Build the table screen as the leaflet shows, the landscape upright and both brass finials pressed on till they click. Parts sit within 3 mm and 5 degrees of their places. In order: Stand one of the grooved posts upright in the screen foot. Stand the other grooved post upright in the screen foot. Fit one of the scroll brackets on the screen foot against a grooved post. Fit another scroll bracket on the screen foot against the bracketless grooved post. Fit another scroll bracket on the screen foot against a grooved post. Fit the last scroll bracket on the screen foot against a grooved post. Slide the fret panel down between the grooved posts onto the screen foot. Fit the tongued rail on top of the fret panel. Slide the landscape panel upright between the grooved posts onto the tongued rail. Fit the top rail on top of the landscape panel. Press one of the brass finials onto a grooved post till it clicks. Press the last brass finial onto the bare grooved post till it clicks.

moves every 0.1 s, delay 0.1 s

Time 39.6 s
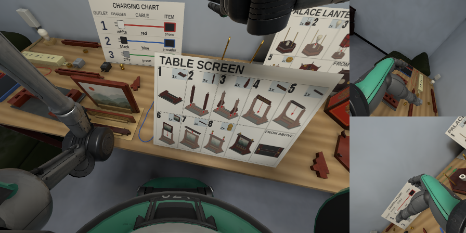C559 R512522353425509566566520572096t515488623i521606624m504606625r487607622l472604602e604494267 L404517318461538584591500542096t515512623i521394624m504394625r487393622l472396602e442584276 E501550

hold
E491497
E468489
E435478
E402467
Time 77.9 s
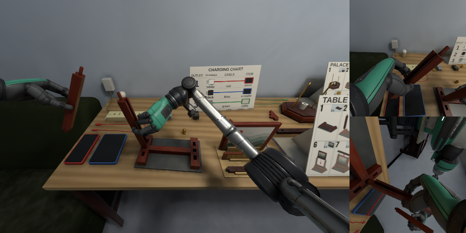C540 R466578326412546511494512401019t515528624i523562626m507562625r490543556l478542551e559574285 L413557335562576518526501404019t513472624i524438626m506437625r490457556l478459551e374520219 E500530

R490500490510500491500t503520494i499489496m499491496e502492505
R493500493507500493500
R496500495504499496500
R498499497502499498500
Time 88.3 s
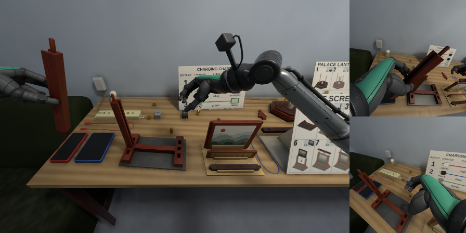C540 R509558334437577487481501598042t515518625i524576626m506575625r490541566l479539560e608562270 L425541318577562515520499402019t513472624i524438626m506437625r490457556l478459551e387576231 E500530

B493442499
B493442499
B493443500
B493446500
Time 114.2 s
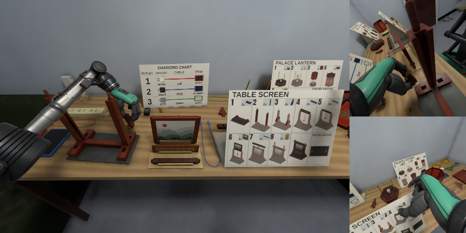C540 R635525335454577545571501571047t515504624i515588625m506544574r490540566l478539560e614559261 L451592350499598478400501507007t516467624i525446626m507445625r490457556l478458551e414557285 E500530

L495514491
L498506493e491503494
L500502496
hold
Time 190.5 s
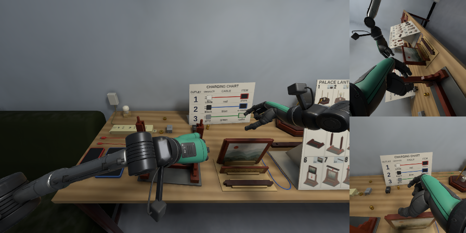C536 R572576344444578529535490593046t515505625i515588625m507544574r490540566l479539560e625560231 L513581313507580559402515491020t515471624i524435626m506436625r490460563l478461557e407575276 E500530

L483447506494491493500r500500502
L482448506493491493500
L480449507493490492500
L479451508492488491500
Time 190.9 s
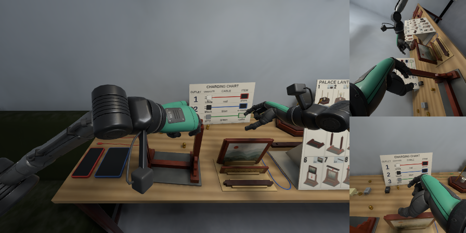C536 R572576344445578529535490593046t515505625i515588625m507544574r490540566l479539560e625560232 L505558316508585552406524477020t515471624i524435626m506436625r490460566l478461559e407566280 E500530

L477455509491487490500
L476460509491487490500
L475467509491487490500
L475473508491487490500
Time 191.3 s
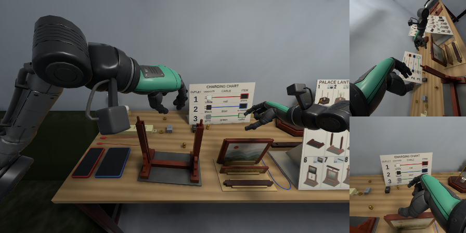C536 R572576344445578529535490593046t515505625i515588625m507544574r490540566l479539560e625560232 L494539320513590541418534453020t515471624i524435626m506436625r490460566l478461559e405560282 E500530

L476478508492487490500
L476483508492487490500
L475488509491487491500
L475492509491487490500
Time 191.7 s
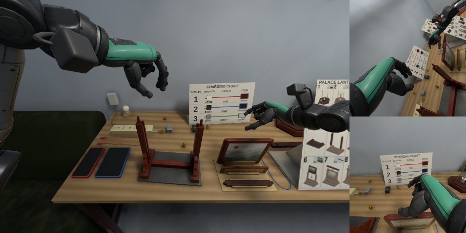C536 R572576344445578529535490593046t515505625i515588625m507544574r490540566l479539560e625560232 L484531323520592533434538434020t515471624i524435626m506436625r490460566l478461559e402558280 E500530

L476495508491487490500
L476499507491488490500
L478502507492489492500
L482503506494490493500
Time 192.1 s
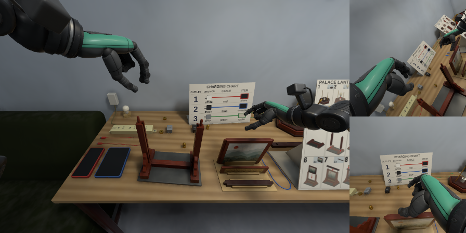C536 R572576344445578529535490593046t515505625i515588625m507544574r490540566l479539560e625560232 L474530326529592525453536419020t515471624i524435626m506436625r490460566l478461559e397560276 E500530

L487503504496493495500
L492502503497496497500
L496501502498498498500
hold
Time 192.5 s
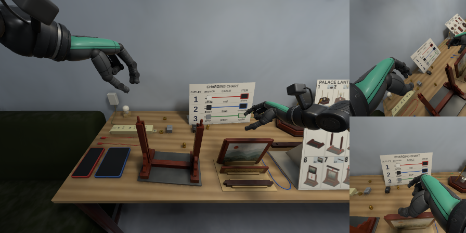C536 R572576344445578529535490593046t515505625i515588625m507544574r490540566l479539560e625560232 L470531327532592523461535415020t515471624i524435626m506436625r490460566l478461559e395562273 E500530

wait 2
Rt500499500i500501500
Rt500496500i502506500m499500511
Rt500490500i505511500m498514534
Rt500486499i506512500m499537547
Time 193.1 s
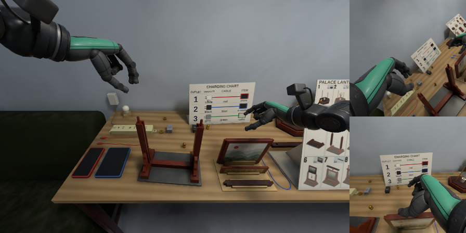C536 R572576344445578529535490593054t515501625i517594626m506544588r490540566l479539560e625560232 L470531327533592523462535414020t515471624i524435626m506436625r490460566l478461559e395562273 E500530

Rt500487498i506511499m501558538
Ri504507499m502544518
Rm501526502
Rm500512499
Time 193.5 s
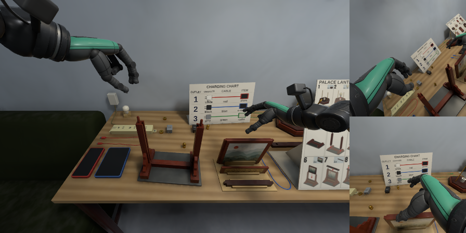C536 R572576344445578529535490593096t515488623i523605625m506599626r490540566l479539560e625560232 L470531327533592523462535414020t515471624i524435626m506436625r490460566l478461559e395562273 E500530

Rm500507499
B497500500
B486502500
B470504500
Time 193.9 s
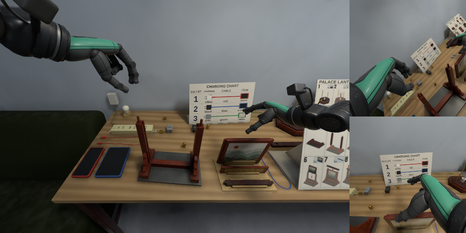C537 R572577344445578528535491593096t515488623i523604625m506606625r490540566l479539560e625559231 L470532327532592522462534414020t515471624i524435626m506436625r490460566l478461559e395561272 E500530

B456505500
B449506500
B447506500
B453506500
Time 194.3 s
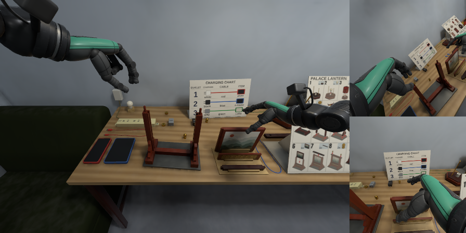C536 R572576345445578529535490593096t515488623i523604625m506606625r490540566l479539560e625560233 L470531327533592523462535415020t515471624i524435626m506436625r490460566l478461559e396562274 E500530

B464504500
B479503500
hold
hold
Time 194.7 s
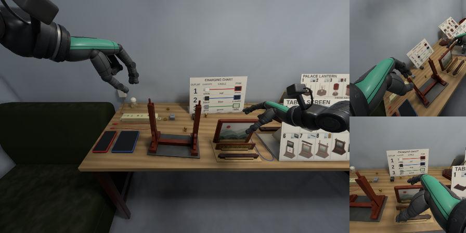C536 R572576345445578529535490593096t515488623i523604625m506606625r490540566l479539560e625560233 L470531327533592523462535415020t515471624i524435626m506436625r490460566l478461559e395562274 E500530

hold
hold
hold
hold
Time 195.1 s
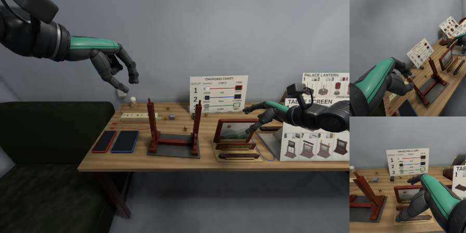C536 R572576344445578529535490593096t515488623i523604625m506606625r490540566l479539560e625560232 L470531327533592523462535415020t515471624i524435626m506436625r490460566l478461559e395562274 E500530

hold
hold
hold
hold
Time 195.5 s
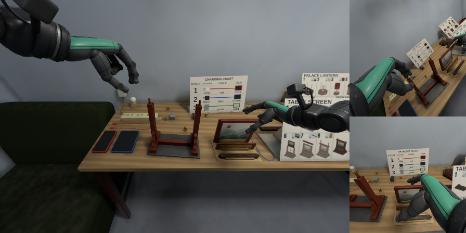C536 R572576344445578529535491593096t515488623i523604625m506606625r490540566l479539560e625560231 L470531327533592523462535414020t515471624i524435626m506436625r490460566l478461559e395562273 E500530

hold
hold
hold
hold
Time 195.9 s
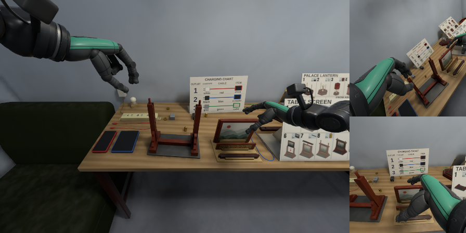C536 R572576344445578529535490593096t515488623i523604625m506606625r490540566l479539560e625560232 L470531327533592523462535414020t515471624i524435626m506436625r490460566l478461559e395562273 E500530

hold
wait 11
R501505501501499498500t500508502i500498501m500497501 L497504501499498499500
R502510502502499496500t500513502i500492501m500492501 L494508502498497497500
R502515502502498496500t500517501i500488500m500488500 L491511502497496496500
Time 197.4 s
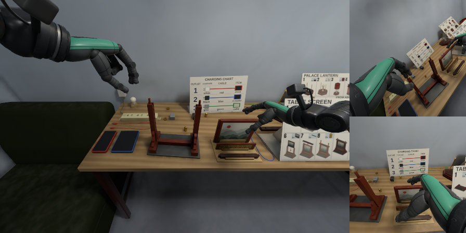C536 R572578345447579529534488593093t515494624i523601626m506603626r490540566l479539560e625560232 L469533328534591522464534413020t515471624i524435626m506436625r490460566l478461559e394563272 E500530

R502517503502498495500i500489499m500489499 L490513503496495496500
R503520504503497493500t500510500i500490500m500489500 L488515504495493495500
R504523504504497492500t500511500i500489500m500488500 L486518504495493495500
R505525504504497492500t500515500i500487500m500488500 L485519504495493494500
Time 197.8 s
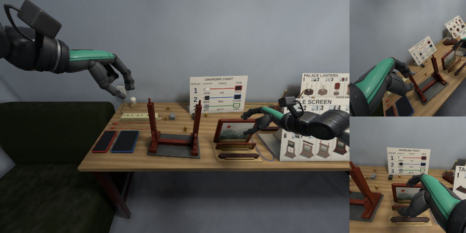C536 R574586346452583530529483594067t515508624i523588625m506590625r490540566l479539560e624562231 L465538329538590520474531409020t515471624i524435626m506436625r490460566l478461559e391567265 E500530

R505525504504497492500t500513500i500489500m500488500 L485519505495492494500
R504525504504497492500t500510500i500488500m500488500 L485518505495492494500
R504525504504497492500t500509500i500488500m500488500 L485518505495492494500
R505525504504497492500t500509500i500488500m500488500 L486519505494492494500
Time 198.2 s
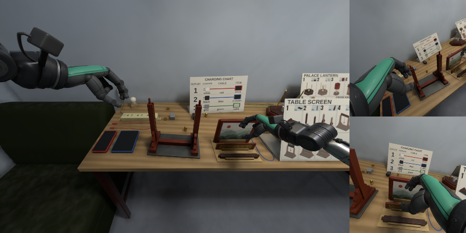C536 R576597348461586533522474594036t515522625i523573625m506575625r490540566l479539560e623566231 L458547331544588518487526404020t515471624i524435626m506436625r490460566l478461559e389572257 E500530

R504524504504497492500t500501500i500499500m500499500 L486519504494492494500
R504520503503497493500t501507498i500497499m500496499r500500499l500500499 L485519504495492495500
R503516503503498494500t500502500i500498500m500496500r500500501l500501500 L485519504495493495500
R502513502502498495500t501505499i500495499m500495499r500500499 L485519504495493494500
